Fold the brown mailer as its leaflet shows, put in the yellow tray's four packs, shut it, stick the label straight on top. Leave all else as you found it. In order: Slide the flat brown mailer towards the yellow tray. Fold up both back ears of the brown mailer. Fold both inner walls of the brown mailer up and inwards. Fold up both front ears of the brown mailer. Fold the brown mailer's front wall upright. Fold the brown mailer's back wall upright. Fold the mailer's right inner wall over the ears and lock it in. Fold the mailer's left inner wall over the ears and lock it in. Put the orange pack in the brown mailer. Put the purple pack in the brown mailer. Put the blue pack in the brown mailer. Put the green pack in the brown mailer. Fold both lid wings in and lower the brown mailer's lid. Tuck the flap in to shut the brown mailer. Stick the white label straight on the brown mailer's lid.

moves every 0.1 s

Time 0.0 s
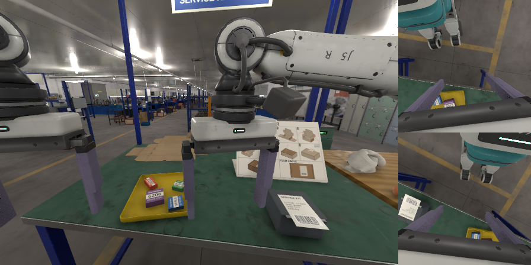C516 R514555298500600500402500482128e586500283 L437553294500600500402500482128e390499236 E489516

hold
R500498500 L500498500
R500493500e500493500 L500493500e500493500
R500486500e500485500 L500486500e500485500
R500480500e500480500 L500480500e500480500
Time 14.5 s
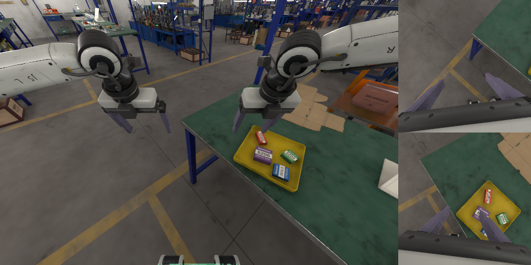C546 R544583330500597526600500500090e604497268 L457583330500597526600500499128e389526276 E500546

B560500499
B558500499
B553500499
B545500499
B535500499
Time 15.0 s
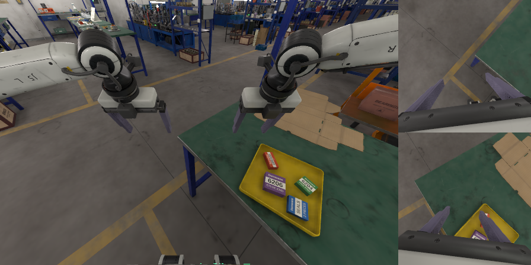C546 R544583329500597526600500500090e604496269 L457583330500597526600500499128e389526277 E500546

B523500500
B510500500
B503500495
B504500486
B510500475
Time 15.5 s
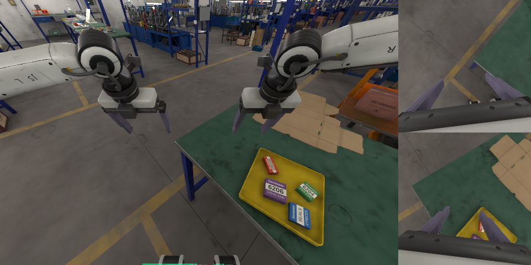C546 R544583330500597526600500500090e603497273 L457583330500596526600500499128e389526278 E500546

B515499463
R501501501 B519499453
L502500500 B523499444
R501500500 B525499437
B527498432
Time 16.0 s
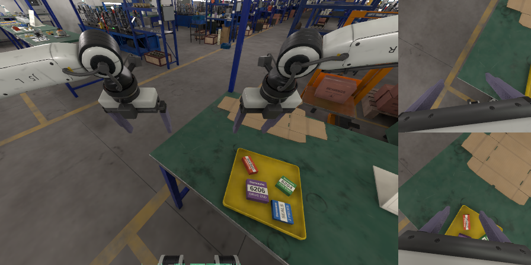C546 R545583330500597526600500500090e602496273 L457583330500597526600500499128e388526275 E500546

B529498428
B530498425
L500500501 B530498424
B529498425
R501500499 B528498428
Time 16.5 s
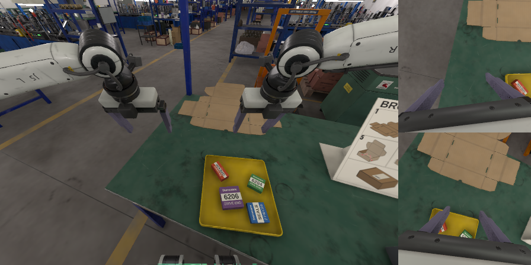C546 R544583330500597526600500500090e602497273 L457583330500597526600500499128e388526275 E500546

B526498434
R500500500 B523499440
B520499448
B517499457
R499500500 B513499468
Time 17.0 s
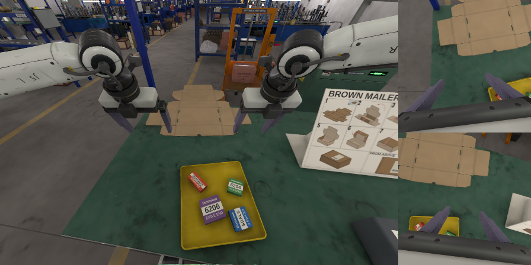C546 R544583329500597526600500500090e603497272 L457583330500597526600500499128e389526277 E500546

L499500499 B508500479
B504500490
R499499499 L498499499 B502500497
B503500500
hold
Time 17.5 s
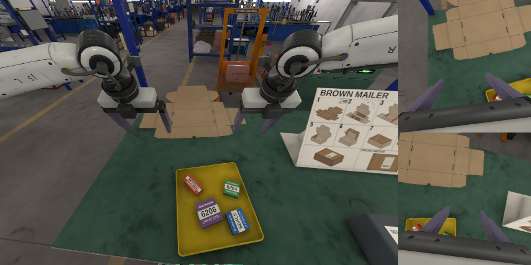C546 R544583330500597526600500500090e604497271 L457583330500597526600500499128e389526279 E500546

R500500501
hold
hold
hold
R495510517498499501500 L498510516498499499462
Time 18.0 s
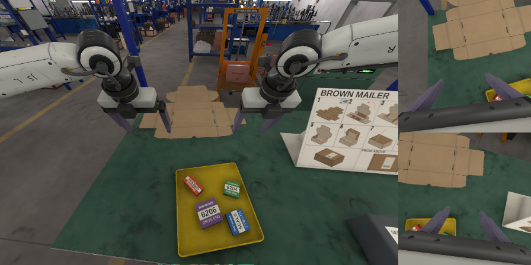C546 R544583331500597526600500500090e604497272 L457583331500597526600500500128e389526279 E500546

R490520534496499501500 L497520531496499499500
R487525541495499501500 L497526537495499499500
R487523540495498501500 L497524536495499499500
R488522539495498501500 L497522535496499498500
R488523540496498502500 L496523536496499498500
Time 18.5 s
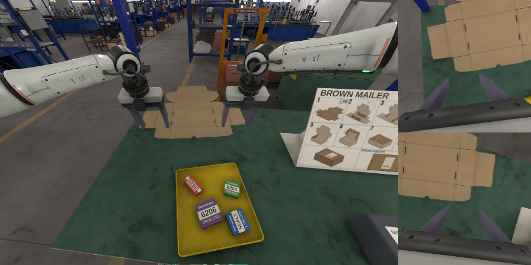C546 R537596353497599515600502503090e590509287 L455597351503599515600497502090e398532287 E500546

R488524540496498502500 L496525535496499499500
R489526537496498501500 L498527532496499499500
R492534529496499501500 L499533525496499499500
R495538521497499501500 L499535517497498499500
R499525512499499501500 L500523509499499499500
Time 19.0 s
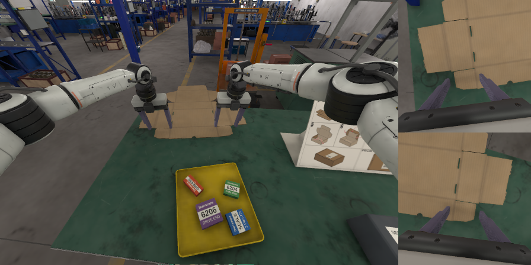C546 R533614368495600506600505505090e570529297 L453613364505600507600495505090e413540294 E500546

hold
hold
hold
R499508500 L501507500
R497514500 L503514500
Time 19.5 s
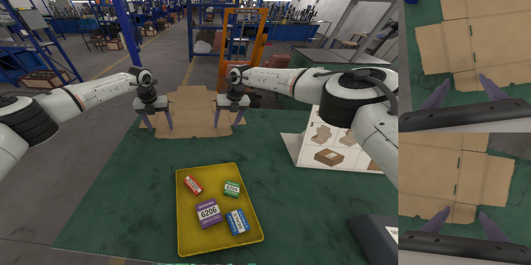C546 R533616369494600507600505505090e569531298 L454616364505600507600495505090e414542294 E500546

R497513500 L503513500
R499508500 L502509500
R499507500 L501506500
R499506500 L500505500
hold
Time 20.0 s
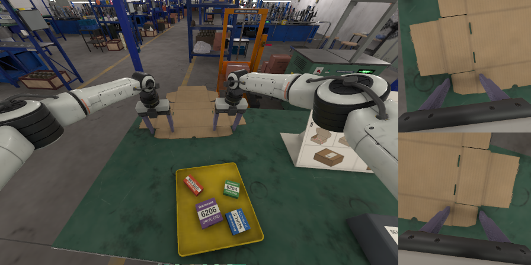C546 R532619369495600507600505505090e567534299 L455619365504600508600495505090e415544295 E500546

L501506500
hold
R499505500499500501500 L500505500499500499500
hold
hold
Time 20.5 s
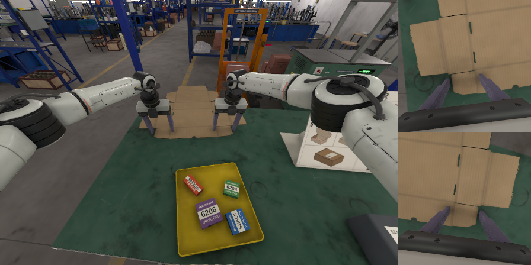C546 R532619369496600507600504505090e566534299 L455619365503600507600496505090e416544295 E500546

R497503500 L503503500
R495501500 L504501500
R494500499 L506500500
R494500498 L507500499
R497500491 L506500491
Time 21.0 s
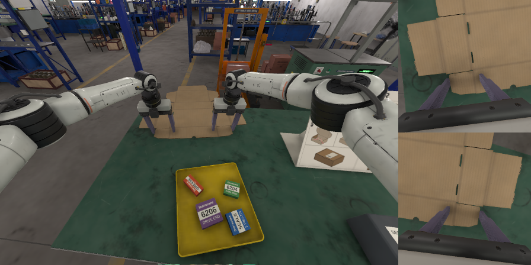C546 R531619368495600507600504505090e566534298 L456619364504600507600496505090e416544295 E500546

R500501481 L505500480
R502501469500499501500e532478493 L506500468500499499500
R503501459 L507500460
R503501457 L507500458
R502501460 L507500459
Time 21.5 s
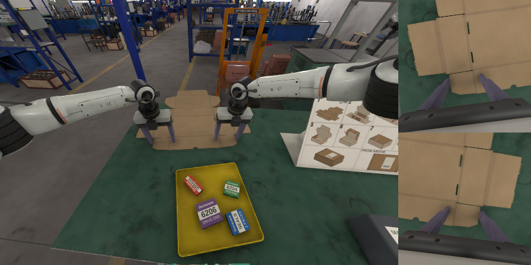C546 R533619350495600508600504506090e581523294 L458619345503600508600496506090e403543289 E500546

R502501459 L507501459e479495488
R503501458 L507501458e482496489
R502501463498499501500e520492490 L507501463
R502501473e518502493 L505500473499499498500
R503500487 L500500486
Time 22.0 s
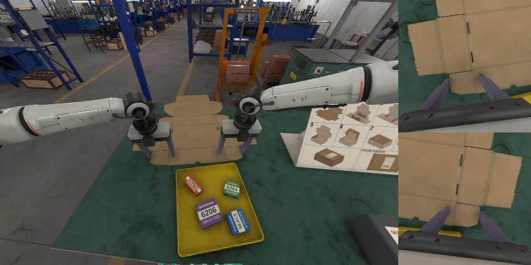C546 R535619332495600507600504507090e592518289 L460619327504600508600496506090e394542284 E500546

R505499496 L497499495
L496499499
L498500500499500500500
hold
R501500500 L500500500
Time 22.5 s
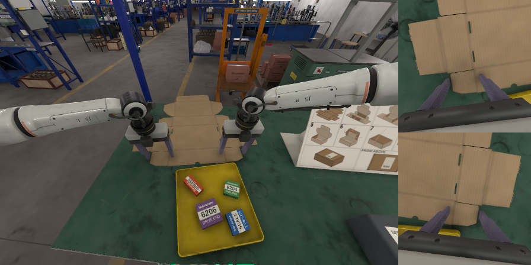C546 R536619332495600506600505507090e594518288 L459619327505600507600495506090e393542283 E500546

R501498500 L500498500
R500490500 L500490500
R499483503501500500500 L499483503
R499486521502500500500 L497486521502500500500
R498494541504500500500 L496493541504500500500
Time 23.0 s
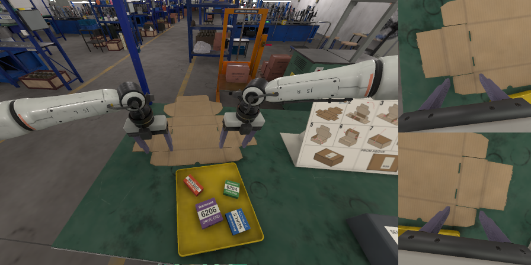C546 R536613339494599509600505507090e594517288 L458613334505599509600495506090e393540284 E500546

R497498550505500501500 L496497550505500500500
R498497550505500501500 L496497550506500501500
R498496549505500500500 L495496549506500501500
R497497550506500500500 L495496550505500500500
R497497551506500500500 L495497550506500500500
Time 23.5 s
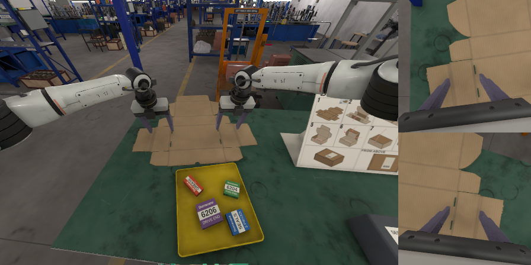C546 R534611366493598517600505508090e582524294 L456611361504598518600495506090e404540290 E500546

R498497550506500500500 L495498548506500501500
R498501542505500500500 L496502541505500501500
R498507535505500500500 L497507534505500500500
R498509530505500500500 L497508529505500500500
R499505518 L498505517
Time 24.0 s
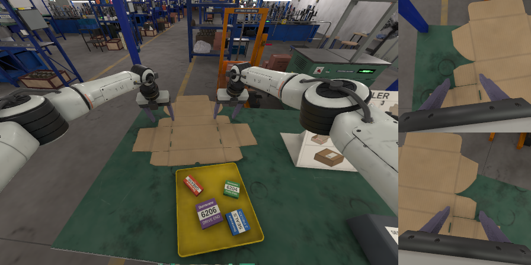C546 R533613386493597524600505508090e562536298 L454613380504597525600494506090e418542295 E500546

L500502506
R500500501
hold
R500501501 L500501500
R499507500 L501507500
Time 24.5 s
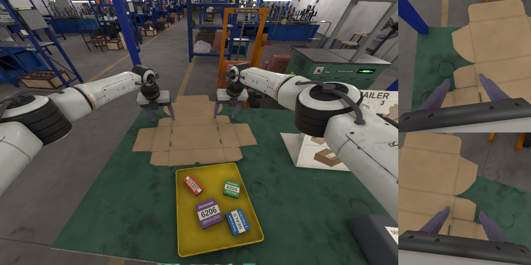C546 R533614387493596525600505508090e560538298 L454614381504596526600495506090e419543296 E500546

R497513500 L503513500
R497513500 L503513500
R498509500 L502509500
R499506500 L501506500
R499505500 L501505500
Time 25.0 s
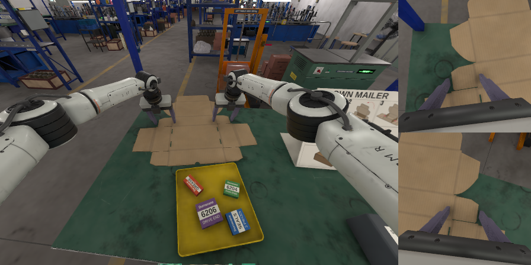C546 R532619387493596526600505508090e557542299 L455619381503596526600495506090e421545296 E500546

hold
hold
R497503500 L503503500
R495501500 L505501500
R493501500 L507501501
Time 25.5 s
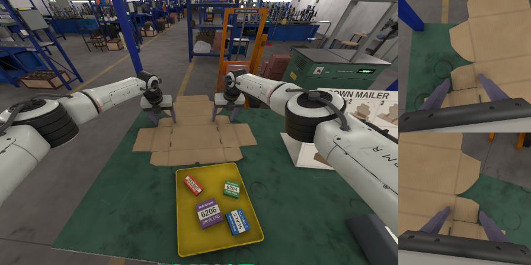C546 R532619387494597525600504508090e556542298 L456619381502597526600496506090e422545296 E500546

R493500499 L508501501
L506500500
R497499500 L504499500
R497495500 L504495500
R497491500 L504491500
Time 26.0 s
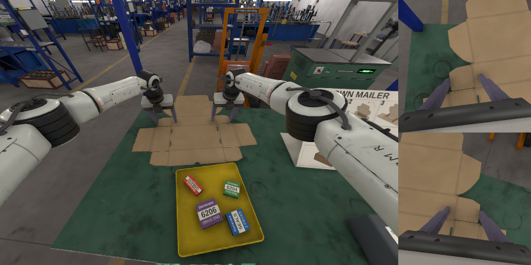C546 R531617386494597525600504508090e556541298 L457618381502597526600496506090e422545296 E500546

R496486500 L506486500
R494483499 L507482500
R491480499 L510479501
R488479499 L513479501
R484481499 L516480501
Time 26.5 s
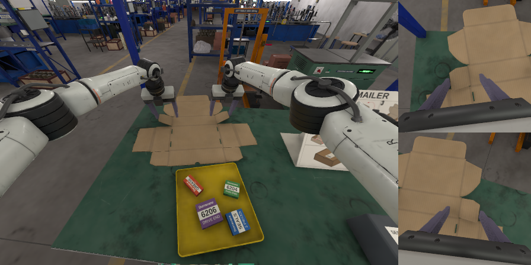C546 R527607386494597525600504508090e556536298 L460608382503597526600496506090e424540297 E500546

R481482499 L519482501
R478485498 L522485501
R476488498500499503500 L524487501500501498500
R476492498499499506500 L525491501500501494500
R477496498499498508490 L524495501500502491490
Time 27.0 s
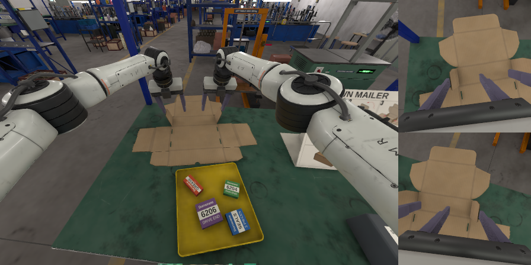C546 R516600386489596525599509509090e547533298 L471600382507596526599491505090e430536299 E500546

R483504498499497509500 L517504500500503491500
R491513499499497510472 L509513500500503491472
R493517499498497514500 L507516500500503487500
R494508501499496516500 L506512501501503484500
R496499499500497510500 L504499499501503488500
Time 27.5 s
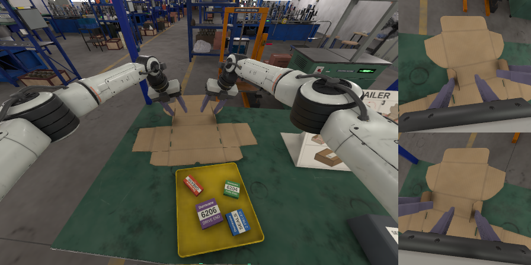C546 R512603384467592522594530515062e557536298 L476603382528592527596471499062e424542297 E500546

R499498499500499504500e501497500 L502498499e495503498
R499500500500500501488e498494500 L501500501500500499488e500497500
R498502501500499504500e501501500 L503503501500501496500e497503498
R494506499499497511500 L506506500501503490500
R492511499499497511500 L508511500501503489500
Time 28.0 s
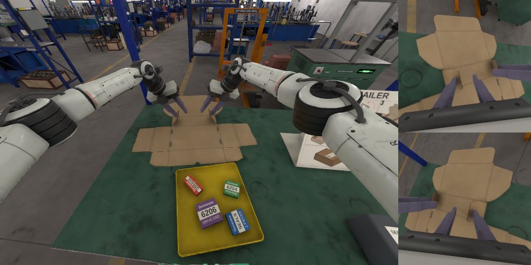C546 R510605385456588521590541517050e558537299 L478605382540588526592460495050e421544296 E500546

R491515499499498507500 L509515501501502492500
R490518499500499504500 L509517501
R492520499500500502500 L508519501500500499500
R495517499e480515497 L506518501
R497513499e482511497 L503514500
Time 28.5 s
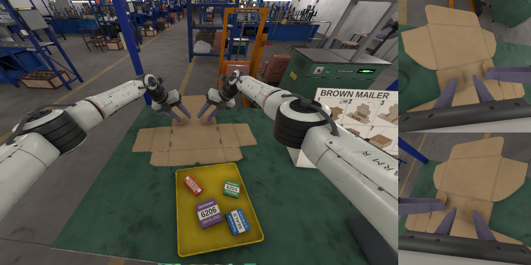C546 R506613384451585520587546518050e552546298 L482613383545585526589455494050e423551296 E500546

R498509498e491507498 L501508500
hold
R501499500e506499502 L498499500
R505487501e520488505 L494487500
R513475502500501496500e528475505 L486475499499499504500
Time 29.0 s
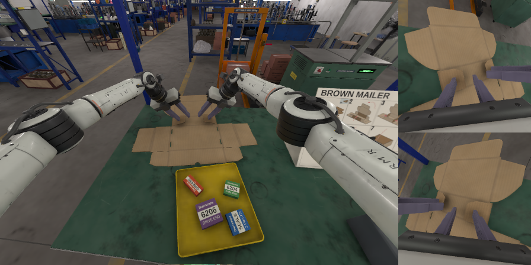C546 R508610384453586520588544518050e553544297 L480610382544586526590456494050e422550295 E500546

R522469502501503488500 L479467499499497511500
R527470502501505484500 L474470499499495516500
R529472503501505483500 L472473499499495517500
R522481502500503487500 L478481499499497513500
R509492501 L491492499
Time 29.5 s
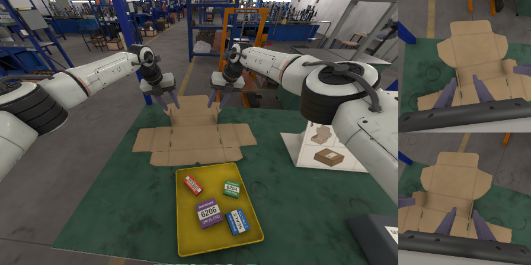C546 R520596386477595523597520512050e558529298 L468596382519594527598480501050e421537297 E500546

R502499500500500499500 L498500500
hold
hold
hold
hold
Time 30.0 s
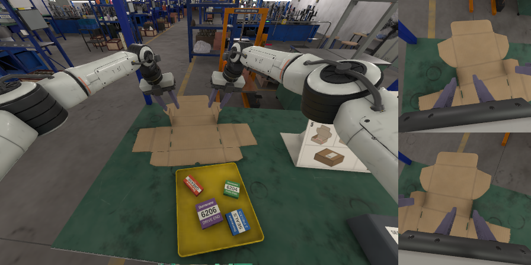C546 R520596386478595524597520512050e558529298 L468596382519594527598480501050e421536296 E500546

R499501500
R498501500
hold
R500501500
hold
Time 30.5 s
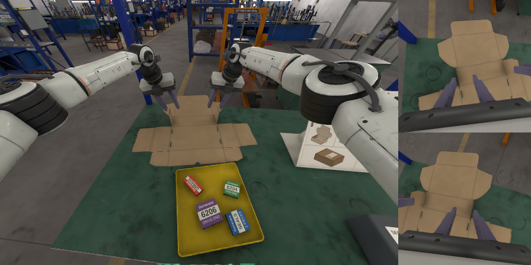C546 R520597385477595524597520512050e558529298 L468596382519594527598480501050e421536296 E500546

hold
R516500487497500498540 L486501485496500502540
R532501474494500496500 L472502469493500503500
R539502469493500496500 L467502464492501503500
R538505470492499495500 L466505466492501504500
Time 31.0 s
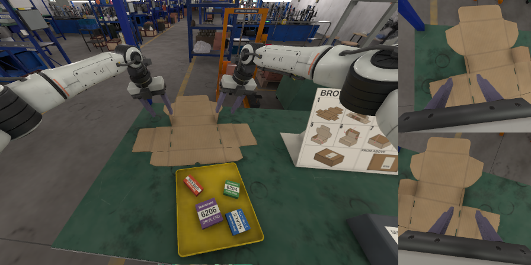C546 R533597375483597516598516511078e572523296 L456597370515597518599484502084e410536293 E500546

R539509473492499495500 L465510469492501504500
R539513476492499495500 L465513470491501504500
R539517477492499495500 L465516471491501504500
R536520479492499496500 L467520474492500503500
R529528483492499495500 L473529480492500503500
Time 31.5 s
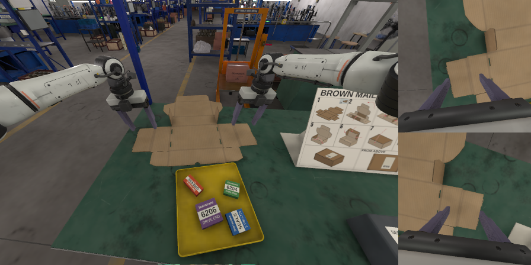C546 R554606362491600501599509511090e586523293 L437606354508600503600492503090e397538286 E500546

R520534489493500495500 L482534486492501504500
R510523495496500497500 L491523493
L498507498498500501500
hold
hold
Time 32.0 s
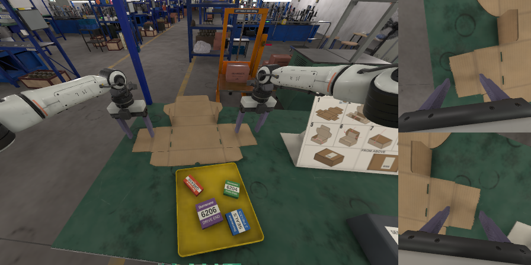C546 R558614360495600496599505511090e585528294 L434614351505600496600495503090e397542286 E500546

hold
hold
hold
R500499501
hold
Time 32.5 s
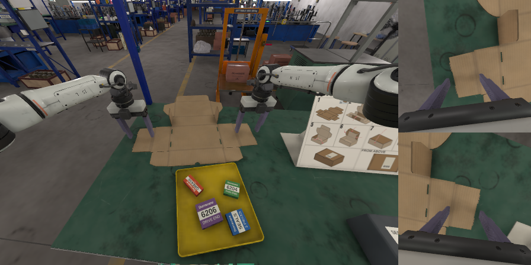C546 R558614360495600496599505511090e585528294 L434614351505600496600495503090e398542286 E500546

hold
hold
R499507500 L501507500
R497513500 L502513499
R497513500 L502513499
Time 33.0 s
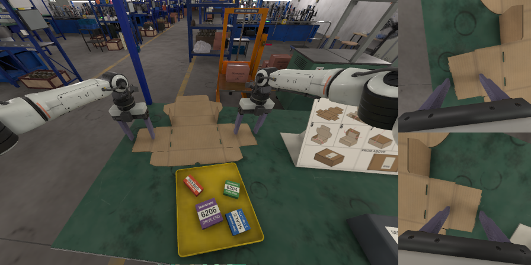C546 R557618360495600496599505511090e584529294 L434618351505600496600495503090e398543286 E500546

R498509500 L502509500
R499506500 L502506500
R499505500 L501505500
hold
hold
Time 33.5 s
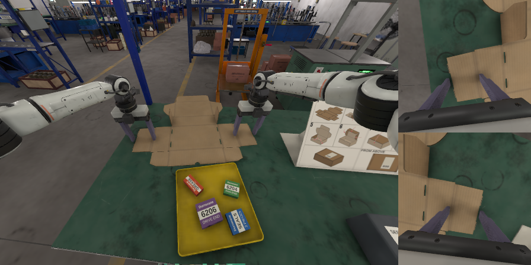C546 R557619361496600497599504511090e583531295 L435619352504600497600496503090e398544287 E500546

R497503499 L503503500
R495501499 L505501500
R493501499 L507501500
R492501499 L508501500
R494500499 L505500500
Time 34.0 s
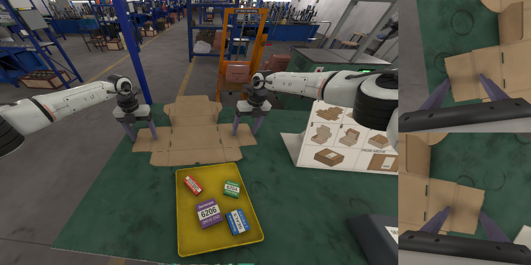C546 R555619360496600496599504511091e583530295 L436619351504600497600496503091e399544287 E500546

R496500500501499502500 L503500500501500499500
R497499500506499502500 L503499500507500499500
R497499500513499502500 L503498500513500499500
R497497499515500502500 L503497499516501500500
R496496499516500503500e530487484 L503496500516501500500
